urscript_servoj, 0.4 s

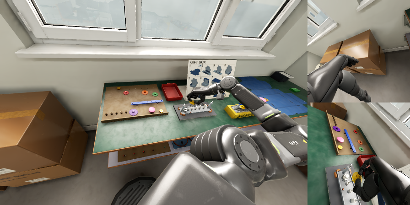R joints 115 131 -104 102 109 -62 -47, 228 -597 98, 5 5 -100, 98 21 6, 2, tips 18 34 106, 19 58 108, 7 45 63, -10 43 56, -22 41 51. L joints 110 66 -83 128 72 -84 63, 450 241 248, 0 0 -100, -100 0 0, 96, tips 15 12 123, 21 -106 124, 4 -106 125, -13 -107 122, -28 -104 102. Torso joints 196. Base. Head -46 41. Camera 120 -61 560, 42 -54 -73, -71 -70 10
servoj([1.9986, 2.2836, -1.8197, 1.7772, 1.9016, -1.0755, -0.8119]) # right
rq_move(249) # right
set_thumb([0.018, 0.034, 0.106]) # right
set_index([0.019, 0.058, 0.108]) # right
set_middle([0.007, 0.045, 0.063]) # right
set_ring([-0.010, 0.043, 0.056]) # right
set_little([-0.022, 0.041, 0.051]) # right
servoj([1.9220, 1.1528, -1.4535, 2.2377, 1.2565, -1.4581, 1.0924]) # left
rq_move(0) # left
set_thumb([0.015, 0.012, 0.123]) # left
set_index([0.021, -0.106, 0.124]) # left
set_middle([0.004, -0.106, 0.125]) # left
set_ring([-0.013, -0.107, 0.122]) # left
set_little([-0.028, -0.104, 0.102]) # left
set_torso([0.196])
set_base([0.000, 0.000, 0.0000])
set_head([-0.7977, 0.7213])

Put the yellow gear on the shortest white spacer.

servoj([2.0032, 2.2878, -1.8417, 1.7772, 1.8989, -1.0598, -0.8220]) # right
rq_move(255) # right
set_thumb([0.019, 0.040, 0.102]) # right
set_index([0.020, 0.051, 0.104]) # right
set_little([-0.021, 0.041, 0.052]) # right
set_base([0.000, 0.000, -0.0002])
